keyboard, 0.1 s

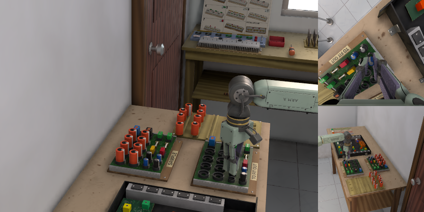R 239 740 1139, 0 100 0, -79 0 -62, 12. Base. Camera 809, 1 43 90, 100 -3 0

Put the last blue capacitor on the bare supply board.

> x12
